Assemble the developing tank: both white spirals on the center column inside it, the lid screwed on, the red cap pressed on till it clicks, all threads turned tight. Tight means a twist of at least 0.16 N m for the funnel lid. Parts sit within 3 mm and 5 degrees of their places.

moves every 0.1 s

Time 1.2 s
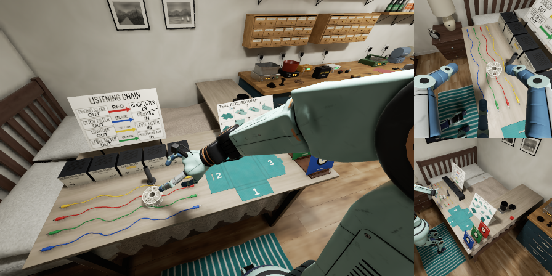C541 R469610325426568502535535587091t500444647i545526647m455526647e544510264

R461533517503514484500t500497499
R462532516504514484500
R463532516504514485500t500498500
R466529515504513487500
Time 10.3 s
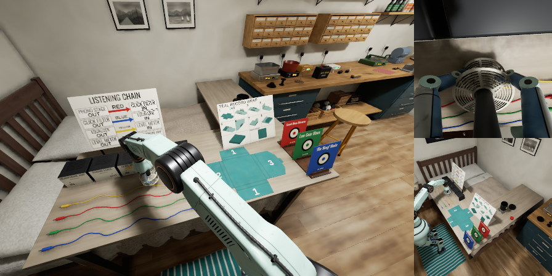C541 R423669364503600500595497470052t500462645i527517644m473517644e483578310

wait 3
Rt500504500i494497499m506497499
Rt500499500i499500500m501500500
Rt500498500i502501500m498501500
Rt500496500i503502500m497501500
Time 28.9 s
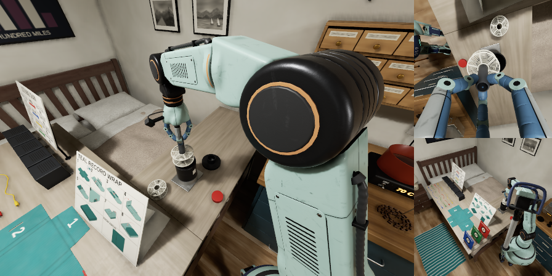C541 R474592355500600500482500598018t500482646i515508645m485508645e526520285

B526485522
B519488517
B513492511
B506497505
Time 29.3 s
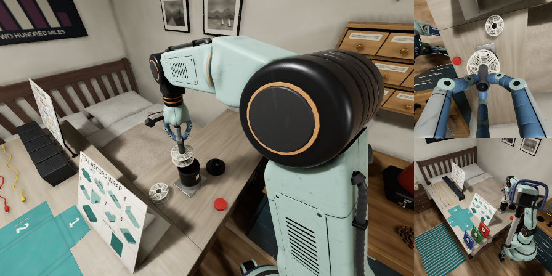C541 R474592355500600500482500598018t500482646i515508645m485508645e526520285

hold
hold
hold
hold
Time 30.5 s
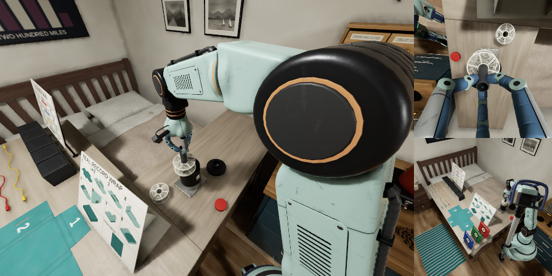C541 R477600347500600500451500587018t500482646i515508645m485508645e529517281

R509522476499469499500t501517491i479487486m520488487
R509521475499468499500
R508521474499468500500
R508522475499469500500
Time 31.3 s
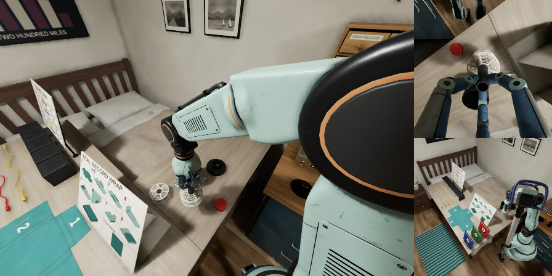C541 R484622326501600500401501511018t500482646i515507645m485508645e534513272

R507543481499475499500
R505547486500482500500
R503545492500490501500
R502537496
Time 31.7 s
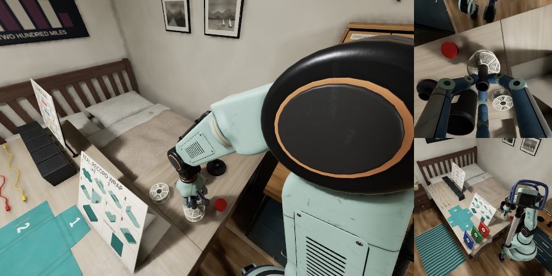C541 R486641321502600500401502487018t500482646i515507645m485508645e529516277

R500525499500499500500
R500513499
R500504500
hold
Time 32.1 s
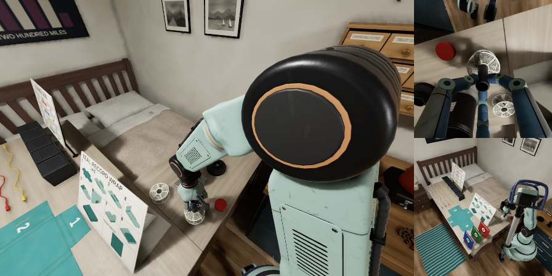C541 R486646321502600500401502487018t500482646i515507645m485508645e525518281

Rt501518491
R500500500
R500502500
R500504500
R500505500
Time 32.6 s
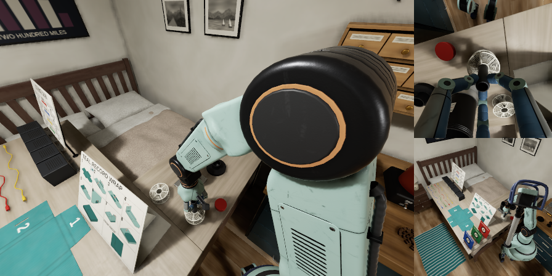C541 R486647321502600500401502487018t500482646i515507645m485508645e525518281

R500505500
R500504500
R500503500
R500503500
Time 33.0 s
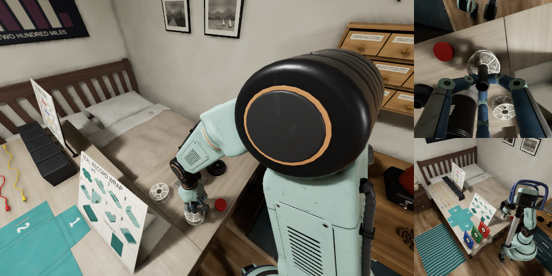C541 R486649321502600500401502487018t500482646i515507645m485508645e524519283

R500502500
R500502500
R500500500
hold
hold
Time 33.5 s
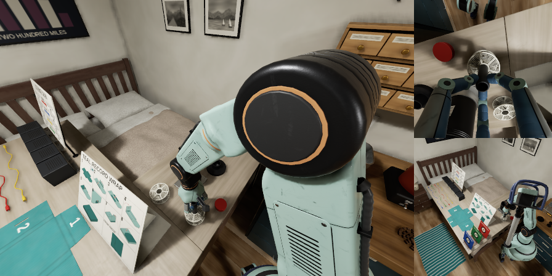C541 R486650321502600500401502487018t500482646i515507645m485508645e524519283

Rt501518490i478488486m519488488
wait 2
Rt501510495i487493493m511493494
Rt500501500i499499500m501499500
Rt500498500i502501500m499501500
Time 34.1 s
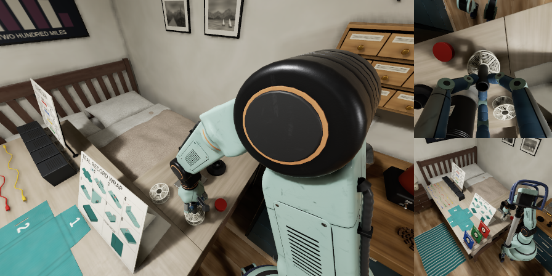C541 R486650321502600500401502487020t500481646i516508646m484509646e524519283

Rt500496500i503502500m497502500
Rt500496500i503502500m497502500
Rt500497500
Rt500498500i503502500m498501500
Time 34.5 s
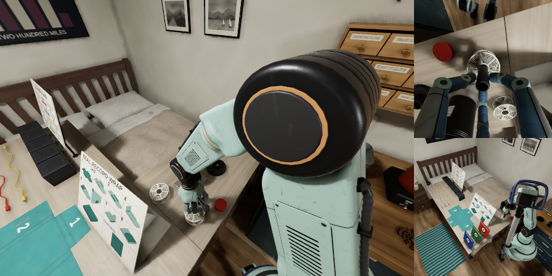C541 R486650321502600500401502487028t500477646i519510646m481510646e524519283

Rt500498500i502502500m498501500
R500496500m498502500
R500488500i501501501m498502501
R500482500
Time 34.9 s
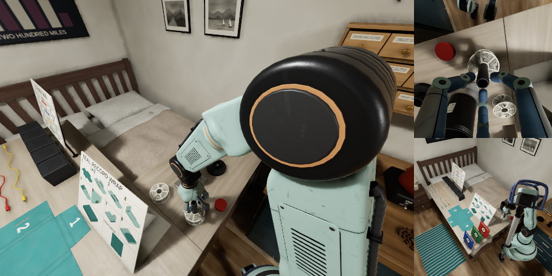C541 R486646321502600500401502487033t500475646i521512646m479512646e525518281

R500480500500500501500
R500483500499500501500
R500491501
hold
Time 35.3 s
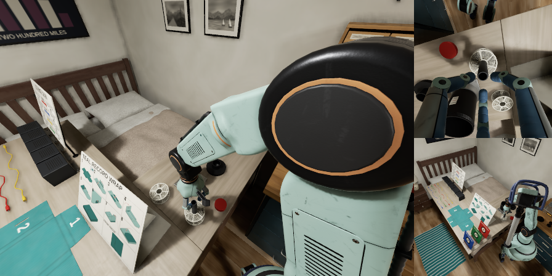C541 R486641321500600500401500487033t500475646i521512647m479513646e529516278

hold
hold
R495498502503497503500t500489500i509506500m490505500
R488496505507494506500t500477500i520512500m480511500
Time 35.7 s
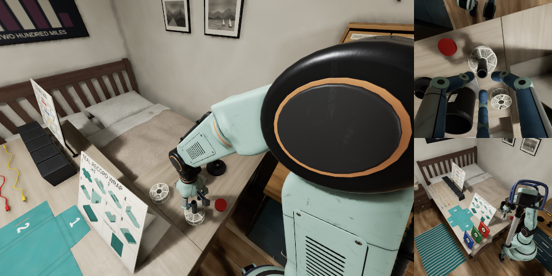C541 R484640322498600503401498484043t500469647i525515647m475515647e529516277

R481494509511490510500t500468500i529517500m471516500
R474493513514486512500t500473500i525514500m475514500
R468493517517483512500i516509499
R463493519518481511500i507504499
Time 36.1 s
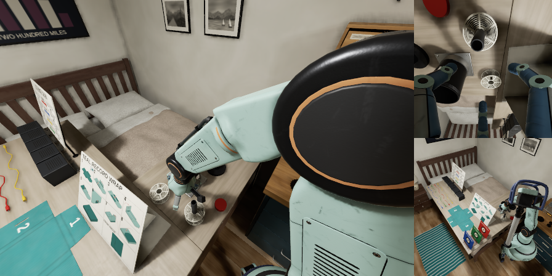C541 R472637328479595522408488462105t500439647i552530647m447530647e530515275

R460496521515480507500
R456501523510479501500
R457508524502480492500
R459514523494481485500
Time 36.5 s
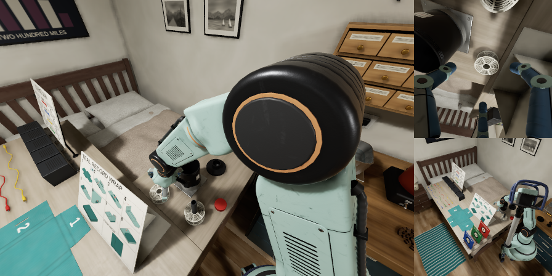C541 R453638338476594523424497435108t500438647i554531647m446531647e521520281

R463520520488483482500
R467526518486485481500
R475533513488488485500
R484537508492492491500
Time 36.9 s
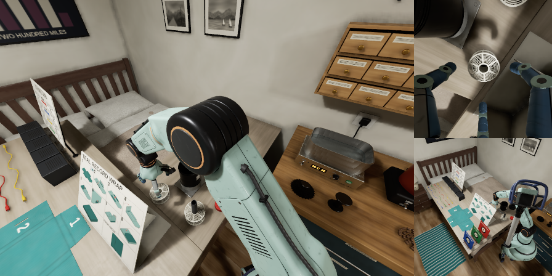C541 R442651344498600502439500421108t500438647i554531647m446531647e501538296

R492532504496497496500
R498524502499499499500
R500512500
hold
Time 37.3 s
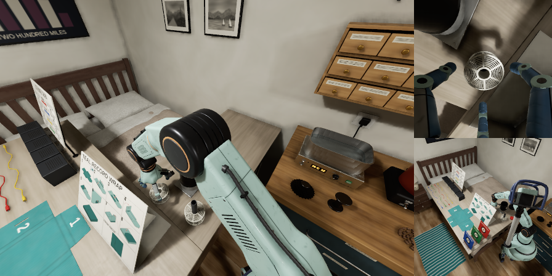C541 R440659345500600500440500420108t500438647i554531647m446531647e495546301

hold
hold
R501508499t500504500i497498500m503499500
R502517498t500508500i492496500m508496500
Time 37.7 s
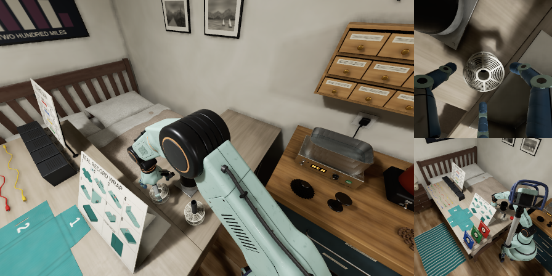C541 R440662344500600500440500420105t500440647i552530647m447530647e495547301

R502522499t500504500i498499500m502499500
R500524500t500498500i501501500
R500525500t500496500
R500521500i502501500m498501500
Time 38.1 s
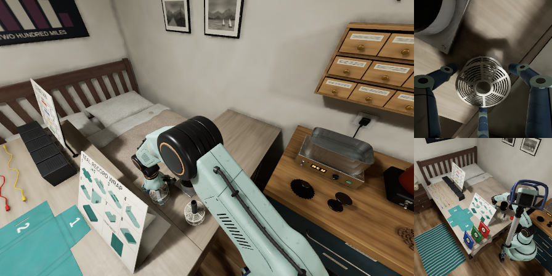C541 R441672344500600500440500420103t500440647i551530647m449529647e492552303

R500511500
hold
hold
R500500500t500508500i495497500m504497500
Rt500514500i490494500m510494500
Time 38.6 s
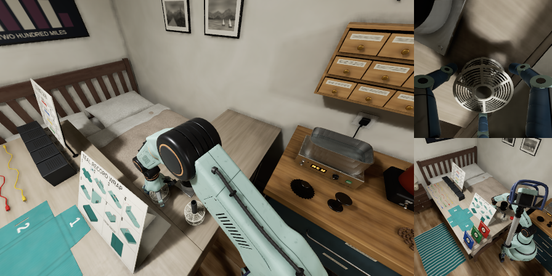C541 R441674344500600500440500420102t500441647i551530647m449529647e492554304

Rt500512500i490494500
Ri490494500m510495500
Ri490494500m510494500
Rt500508500i490494500m510494500
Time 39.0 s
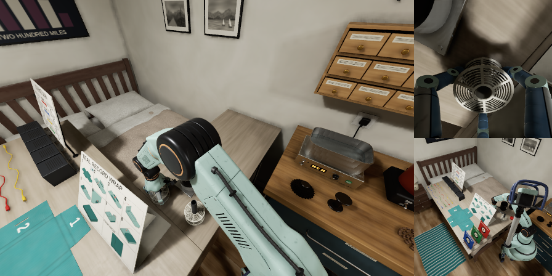C541 R441674344500600500440500420075t500453647i539522647m461523647e492554304

Rt500511500i491495500m510494500
Rt500511500i495497500m505497500
Rt500501499i497498499m503498499
Rt500505498i490494497m510494497
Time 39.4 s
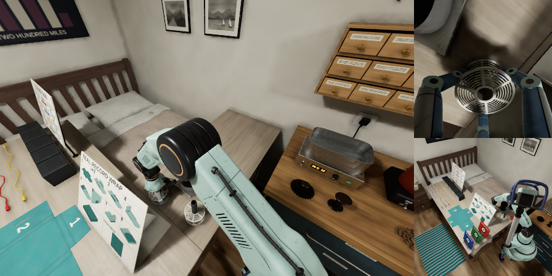C541 R441674344500600500440500420061t500461647i533519647m467519647e492554304

Rt500510497i484490495m516491495
Rt500513497i483490495m517491495
Ri485492496m514492496
Ri486493496
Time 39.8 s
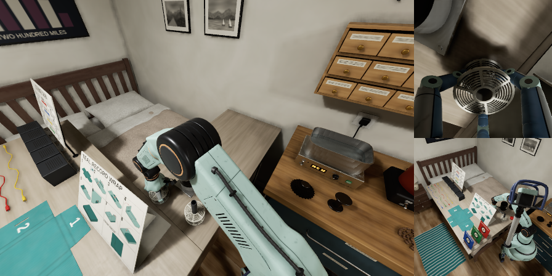C541 R441674344500600500440500420053t500463645i529516645m471516645e492554304

hold
hold
R500491500
R501481500
R504469498
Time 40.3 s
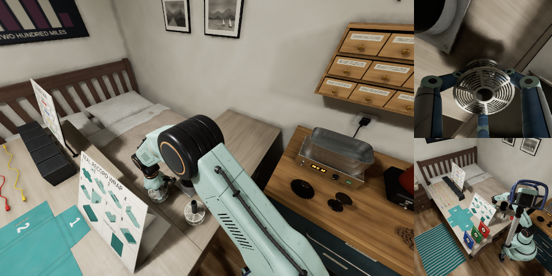C541 R441669344500600500440500420053t500463645i529516645m471516645e493551303

R509461495
R521461489500499500500
R532468483
R537472480500499500500
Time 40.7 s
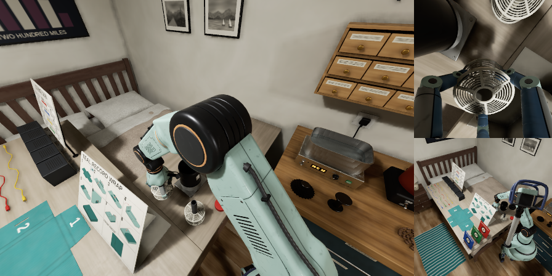C541 R451653339499600501441500419053t500463645i529516645m471516645e502537297

R539473480499498500500
R538475481
R536477482500499499500
R528482485500499499500
